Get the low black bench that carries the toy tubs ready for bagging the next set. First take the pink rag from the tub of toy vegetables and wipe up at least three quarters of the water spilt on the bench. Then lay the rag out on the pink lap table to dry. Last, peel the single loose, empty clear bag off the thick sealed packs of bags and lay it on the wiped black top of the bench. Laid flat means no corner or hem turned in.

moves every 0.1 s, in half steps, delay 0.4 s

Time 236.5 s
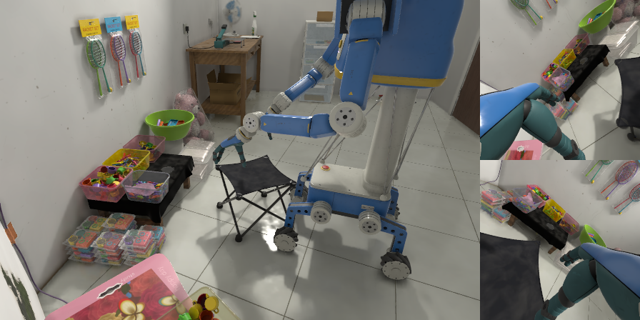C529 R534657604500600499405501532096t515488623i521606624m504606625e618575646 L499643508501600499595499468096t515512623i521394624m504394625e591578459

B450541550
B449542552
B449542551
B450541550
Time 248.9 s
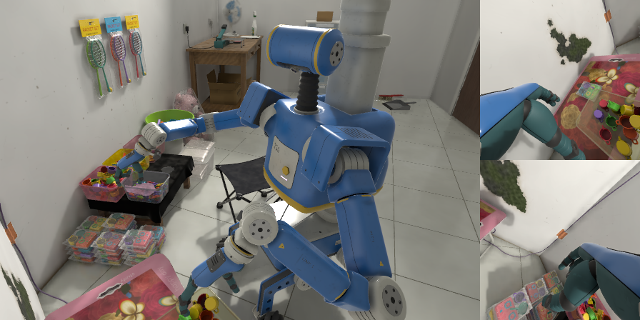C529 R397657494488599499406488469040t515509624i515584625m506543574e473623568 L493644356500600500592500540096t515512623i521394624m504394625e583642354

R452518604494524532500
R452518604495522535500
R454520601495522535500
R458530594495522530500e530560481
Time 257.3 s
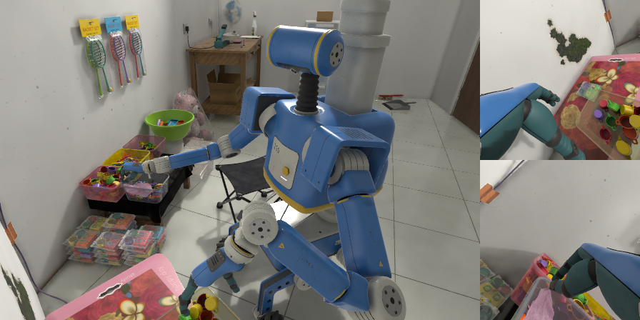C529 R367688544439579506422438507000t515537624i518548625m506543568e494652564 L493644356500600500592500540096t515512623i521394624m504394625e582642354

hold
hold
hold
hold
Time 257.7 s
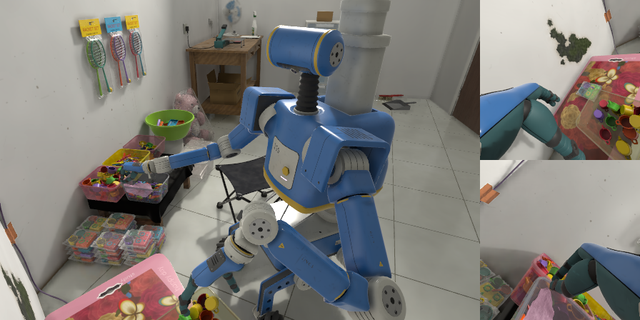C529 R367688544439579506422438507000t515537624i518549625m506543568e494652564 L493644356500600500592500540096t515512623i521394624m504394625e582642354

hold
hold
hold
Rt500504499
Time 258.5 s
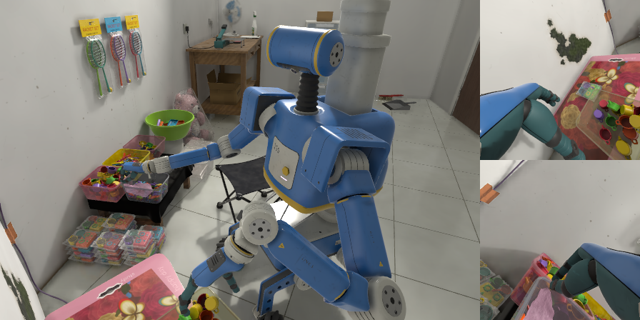C529 R367688544439579506422438507000t515537625i518549625m506543568e494652564 L493644356500600500592500540096t515512623i521394624m504394625e582642354

hold
hold
hold
hold
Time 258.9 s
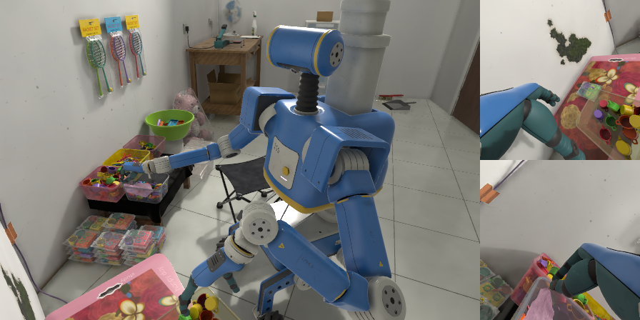C529 R367688544439579506422438507000t515537625i517549625m506543568e494652564 L493644356500600500592500540096t515512623i521394624m504394625e582642354

Ri501497499
hold
hold
hold
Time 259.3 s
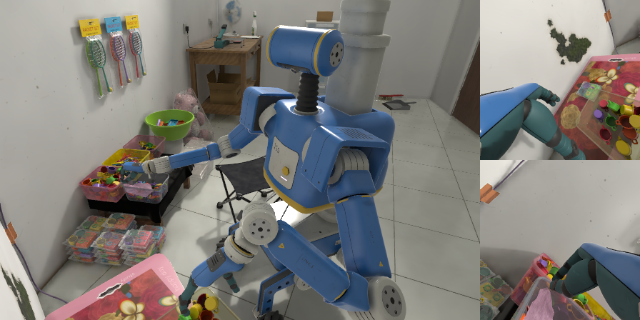C529 R367688544439579506422438507000t515537625i517549625m506543568e494652564 L493644356500600500592500540096t515512623i521394624m504394625e582642354

Rt500504498
hold
hold
Ri500500499
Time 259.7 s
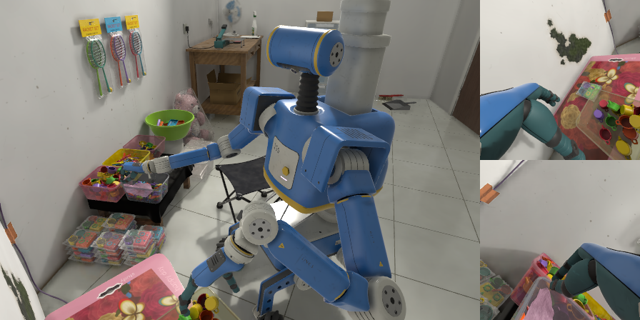C529 R367688544439579506422438507000t515537625i518548625m506543568e494652564 L493644356500600500592500540096t515512623i521394624m504394625e582642354

Rt500503499
hold
Ri500501500
hold
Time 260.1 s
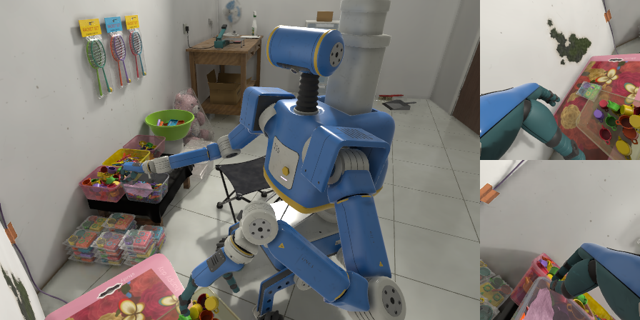C529 R367688544439579506422438507000t515537624i518548625m506543568e494652564 L493644356500600500592500540096t515512623i521394624m504394625e582642354

hold
hold
hold
hold
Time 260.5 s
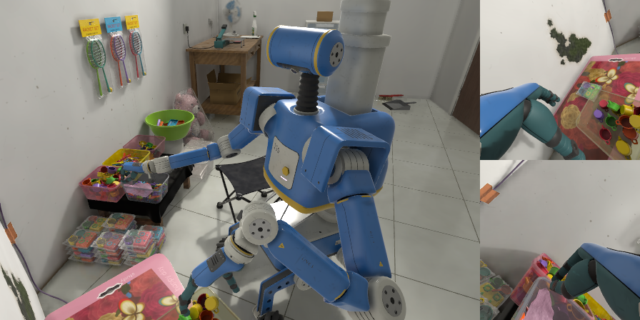C529 R367688544439579506422438507000t515536624i518547624m506543568e494652564 L493644356500600500592500540096t515512623i521394624m504394625e582642354

hold
Ri500502500
Rt500503499
hold
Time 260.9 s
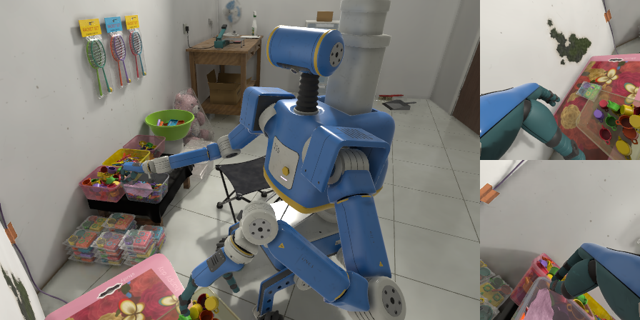C529 R367688544439579506422438507000t515536624i518547624m506543568e494652564 L493644356500600500592500540096t515512623i521394624m504394625e582642354

hold
hold
hold
hold
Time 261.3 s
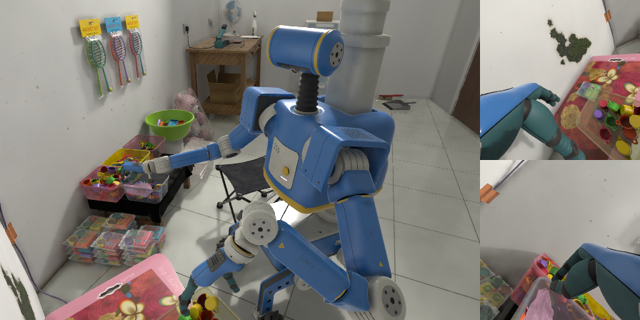C529 R367688544439579506422438507000t515536624i518547624m506543568e494652564 L493644356500600500592500540096t515512623i521394624m504394625e582642354

hold
hold
hold
hold
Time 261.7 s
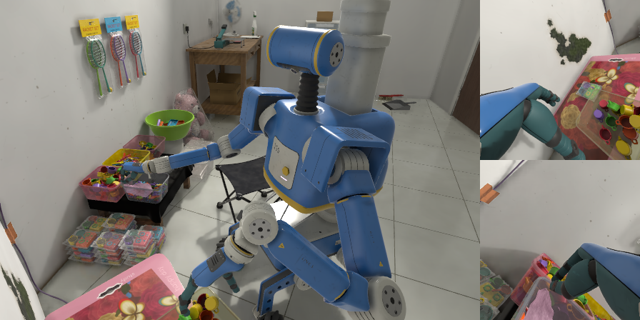C529 R367688544439579506422438507000t515536624i518547624m506543568e494652564 L493644356500600500592500540096t515512623i521394624m504394625e582642354

hold
hold
hold
hold
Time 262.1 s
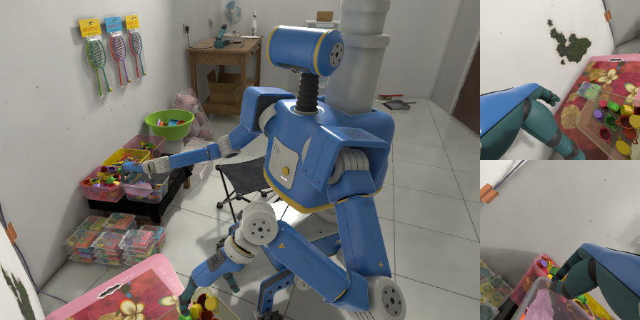C529 R367688544439579506422438507000t515536624i518547624m506543568e494652564 L493644356500600500592500540096t515512623i521394624m504394625e582642354

hold
hold
Rt500502499i500504501
R502498501t500493500i499514503m500500502
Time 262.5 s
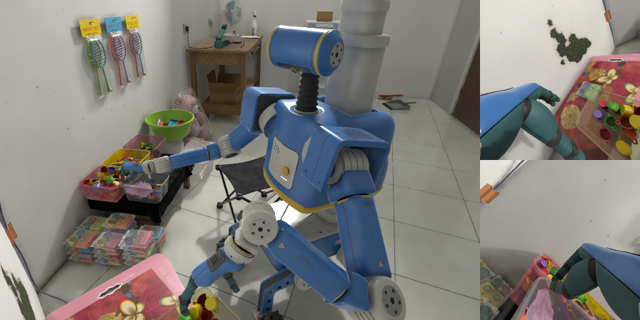C529 R367688544439579506422438507000t515536624i518547624m506543568e494652564 L493644356500600500592500540096t515512623i521394624m504394625e582642354

R503498502t500479501i498527504m500500504
Rt500474500i498533501m500500505
R504498500i498528500m500500504
Ri499518497
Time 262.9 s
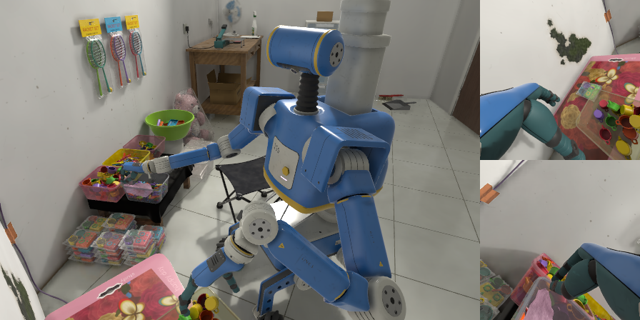C529 R367688544439579506422438507000t515536624i518548625m506543568e494652564 L493644356500600500592500540096t515512623i521394624m504394625e582642354

Rt500497500i499506498
R503498499
Ri500498499
R504500500
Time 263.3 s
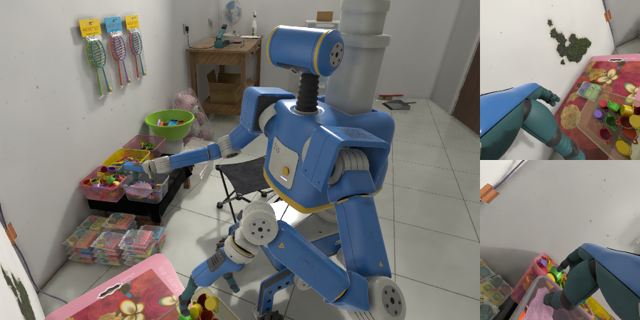C529 R368688545439579506422438507036t514511624i516581627m506543574e495652564 L493644356500600500592500540096t515512623i521394624m504394625e582642354

hold
R503498502t501501500
R502498501
R503498502
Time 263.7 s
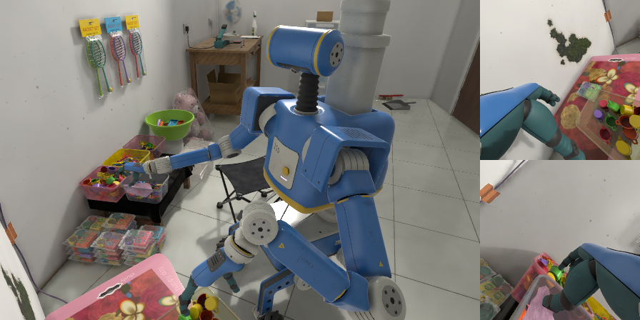C529 R368688545439579506422438507038t515510624i515583625m506543574e495652564 L493644356500600500592500540096t515512623i521394624m504394625e582642354

Rt500501500
R504498500
R503502499
R503508499
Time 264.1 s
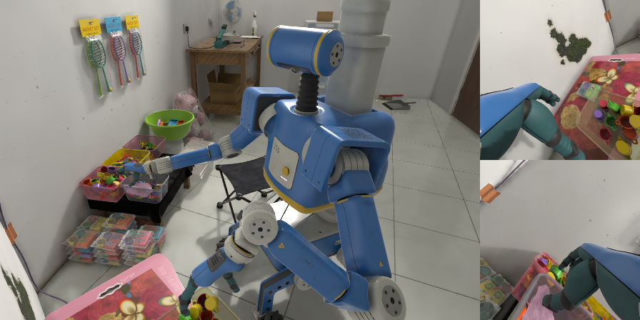C529 R368689545439579506422438507038t515510624i515583625m506543574e496652564 L493644356500600500592500540096t515512623i521394624m504394625e582642354

R497508501
R494508501
R489504503
R486502500
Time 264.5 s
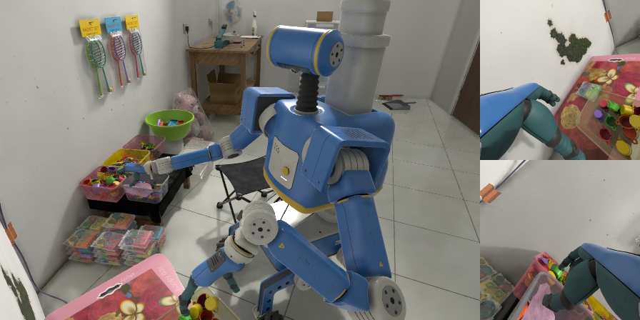C529 R369689545439579506422438507037t515511624i515583625m506543574e496653564 L493644356500600500592500540096t515512623i521394624m504394625e582642354

R483498501
R484496499
R486494500
R487492502
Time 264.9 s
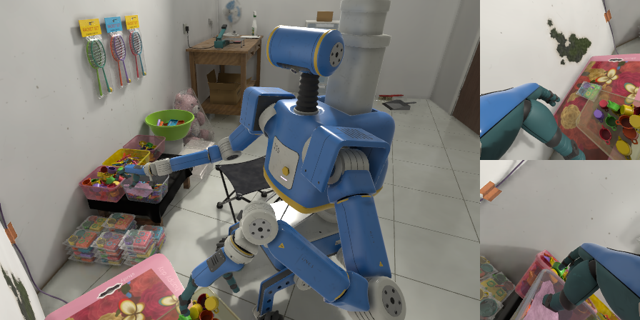C529 R367692545439579506422438507037t515511624i515583625m506543574e495654562 L493644356500600500592500540096t515512623i521394624m504394625e582642354

R493490503
R496486502
R497484501
R496482500
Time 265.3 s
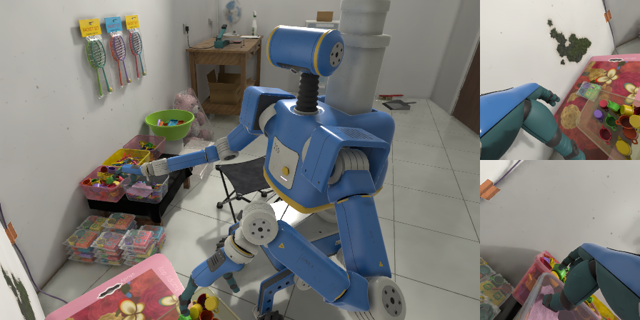C529 R364691545439579506422438507037t515511624i515583625m506543574e492653560 L493644356500600500592500540096t515512623i521394624m504394625e582642354

R496480500
R496478500
R494480501
R494480501
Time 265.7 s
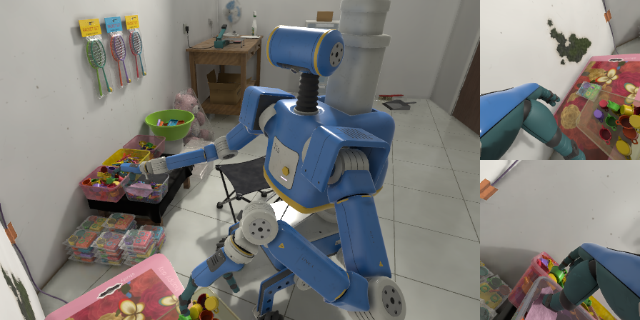C529 R363689545439579506421438507037t515511624i515583625m506543574e491652561 L493644356500600500592500540096t515512623i521394624m504394625e582642354

R496482502
R497482501
R498486499e495488508
R498488499t500502500
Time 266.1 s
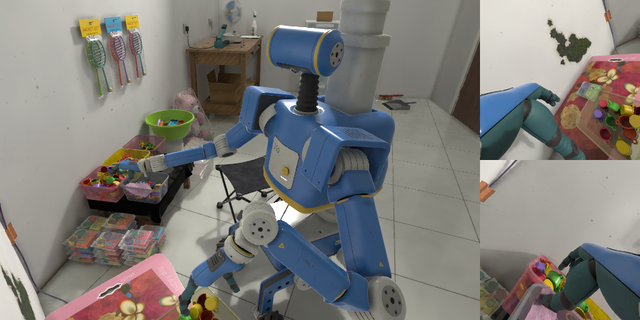C529 R362686546439579506422438507038t515511624i515583625m506543574e490649563 L493644356500600500592500540096t515512623i521394624m504394625e582642354

hold
hold
hold
R500498500
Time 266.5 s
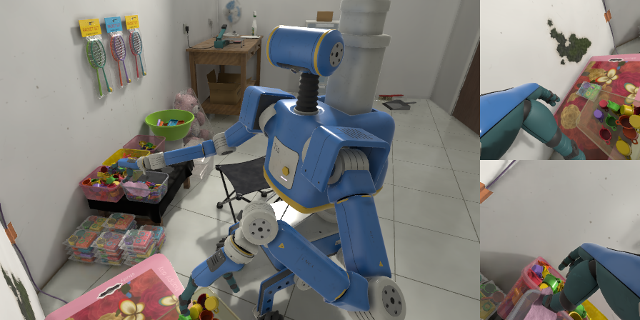C529 R361683545439579506421438507038t515510624i515583625m506543574e489648564 L493644356500600500592500540096t515512623i521394624m504394625e582642354

Rt501501501
hold
R500500500
hold
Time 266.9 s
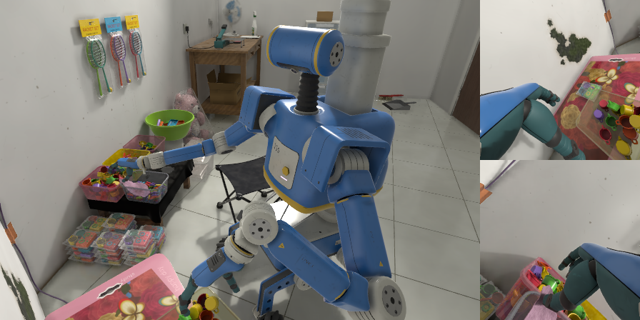C529 R361683546439579506422438507037t515511624i515583625m506543574e489647564 L493644356500600500592500540096t515512623i521394624m504394625e582642354

Rt501501500
hold
hold
hold
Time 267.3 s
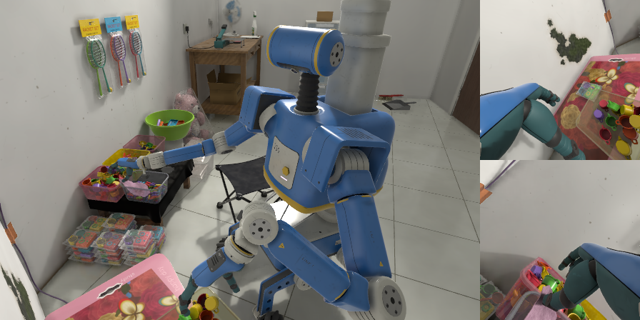C529 R361683546439579506421439507036t515512625i515583625m506543574e489647564 L493644356500600500592500540096t515512623i521394624m504394625e582642354

Rt501500499
hold
Rt502499499
Rt501505500i500495500
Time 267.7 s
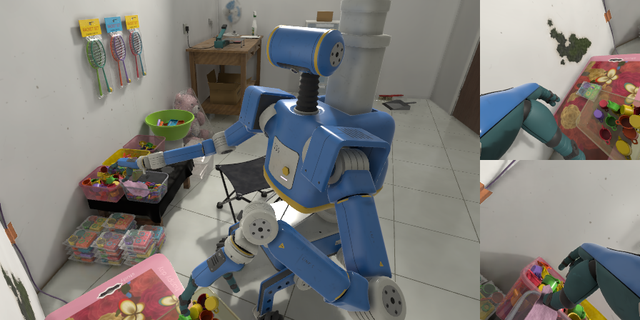C529 R361683546439579506421439507036t515513625i515583625m506543574e489647564 L493644356500600500592500540096t515512623i521394624m504394625e582642354

R503500499
R504500500499500502500t500505501i500495500
R504502500t500504500i500495500
R504502500t500504500i500495500
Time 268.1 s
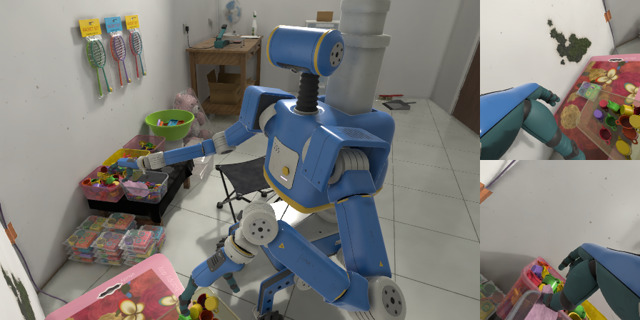C529 R361683546439579506421439507036t515512624i515583625m506543574e489647564 L493644356500600500592500540096t515512623i521394624m504394625e582642354

R504502500i500495500
R504502500t500503500i500496500
R504500500t500503500i500496500
R504500500t500503500i500496500
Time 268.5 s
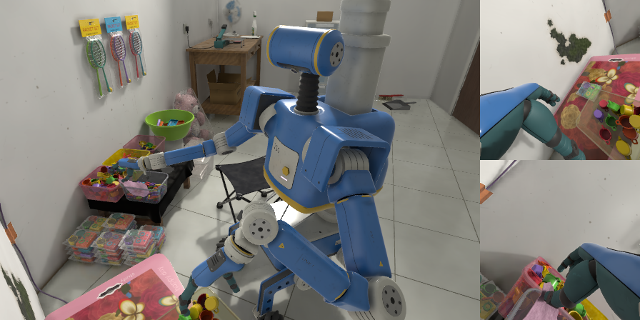C529 R362684545438579505422438507028t515517624i515576625m506543574e490648564 L493644356500600500592500540096t515512623i521394624m504394625e582642354

R504500500t500504500i500496500
R506500499i500496500
R506502499t500504500i500496500
R506502499t500504500i500495500
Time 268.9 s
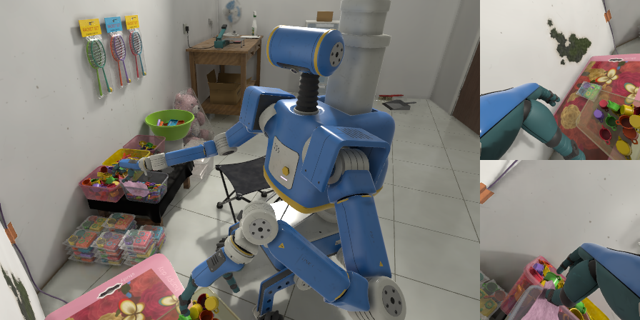C529 R363685545438579505422438507021t515521624i516571625m506543574e490648564 L493644356500600500592500540096t515512623i521394624m504394625e582642354

Rt500504500i500495500
R506500499t500503500i500495500
R506500499t500504500i500495500
R506502499t500504500i500495500
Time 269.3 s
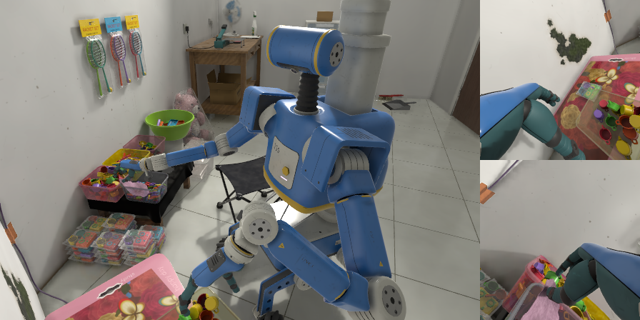C529 R364685545438579505422438507015t515525624i516566625m506543574e491649564 L493644356500600500592500540096t515512623i521394624m504394625e582642354

R504500500t500504500i500495500
R504500500t500504500i500495500
R504500500t500504500i501495500
R506500499t500504500i501494500
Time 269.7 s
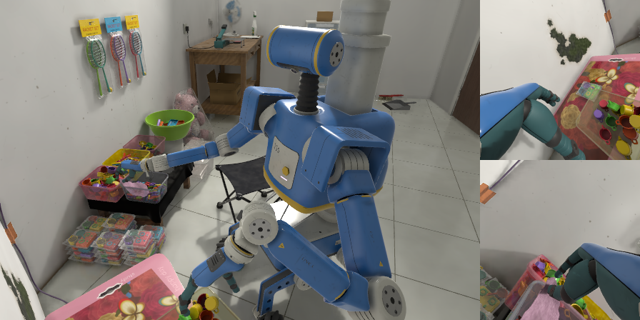C529 R365686545438579505422438507008t515529624i516560626m506543574e492650564 L493644356500600500592500540096t515512623i521394624m504394625e582642354

R507500500t500504500i501494499
R504500500t500504500i501494499
Rt500505500
Rt500505500i500496499
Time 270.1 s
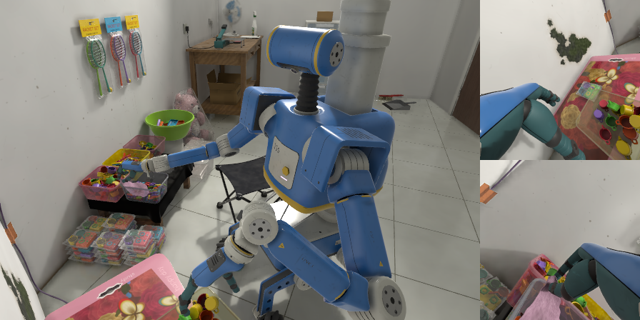C529 R366687545438579505422438507001t515533624i516555626m506543574e493650564 L493644356500600500592500540096t515512623i521394624m504394625e582642354

Rt500503499i500498499
Rt501508498i501493498m500500499
Rt501513496i502488496m500500497
Rt502516495i503484494
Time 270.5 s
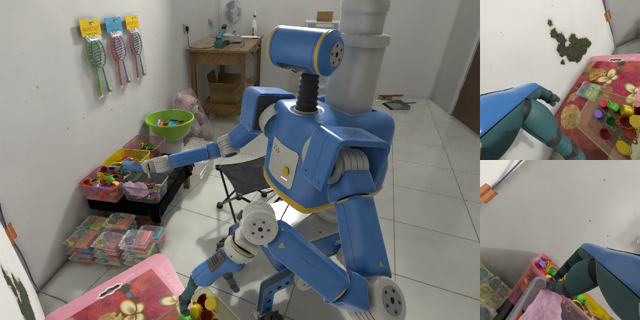C529 R366687545438579505422438507000t515535625i517551625m506543574e494651564 L493644356500600500592500540096t515512623i521394624m504394625e582642354

Rm500500497
Rt502517495i503485494m500500497
Rm500500497
Rm500500497
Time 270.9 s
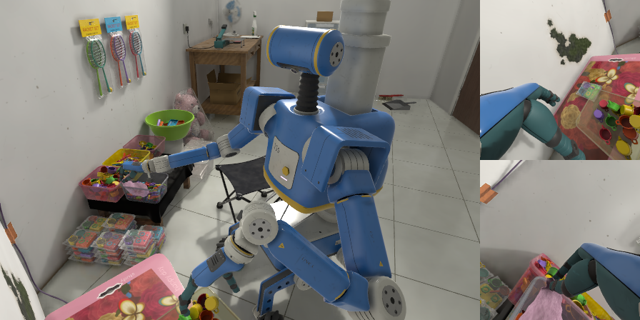C529 R366687545438579505422438507000t515536625i517550625m506543572e494651564 L493644356500600500592500540096t515512623i521394624m504394625e582642354

Rm500500497
Rm500500497
Rm500500497
Rm500500497
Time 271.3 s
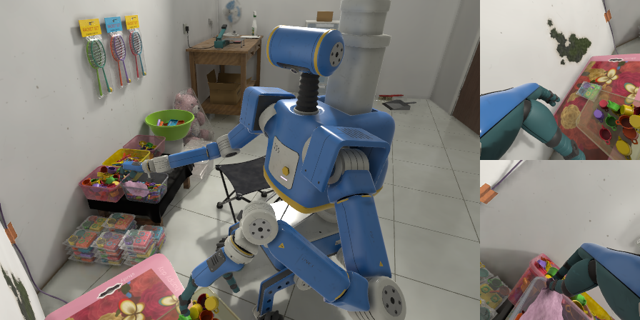C529 R366687545438579505422438507000t515536625i517550625m506543568e494651564 L493644356500600500592500540096t515512623i521394624m504394625e582642354

Ri503484493m500501498
hold
Rm500501499
Ri503484493
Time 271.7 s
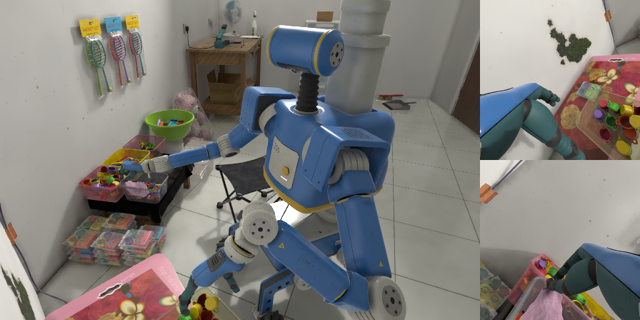C529 R366687545438579505422438507000t515536625i517550625m506544565e494651564 L493644356500600500592500540096t515512623i521394624m504394625e582642354

hold
hold
hold
hold
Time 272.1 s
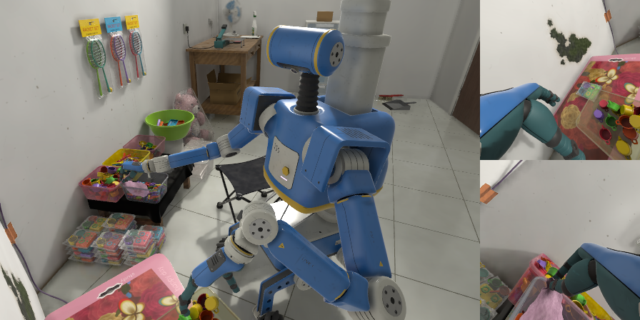C529 R366687545438579505422438507000t515537625i517550625m506545563e494651564 L493644356500600500592500540096t515512623i521394624m504394625e582642354

hold
hold
hold
hold
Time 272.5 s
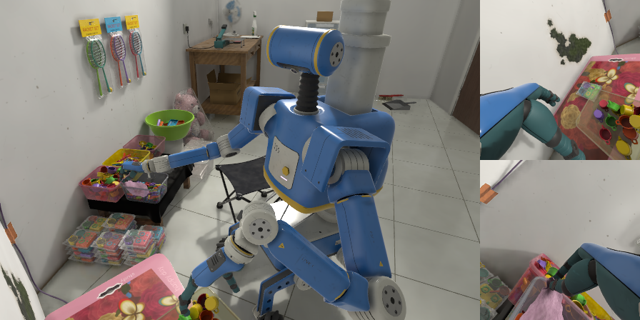C529 R366687545438579505422438507000t515537625i517551625m506545563e494651564 L493644356500600500592500540096t515512623i521394624m504394625e582642354

hold
hold
hold
hold
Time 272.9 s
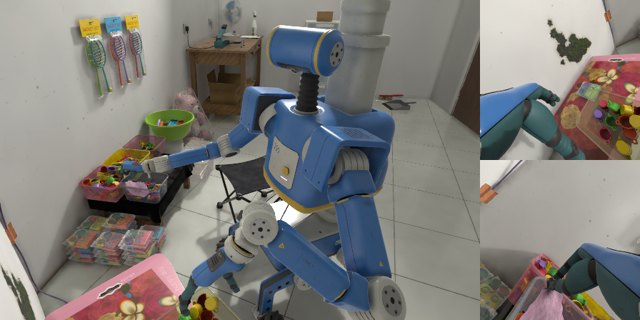C529 R366687545438579505422438507000t515537625i517551625m506545563e494651564 L493644356500600500592500540096t515512623i521394624m504394625e582642354

hold
hold
hold
hold
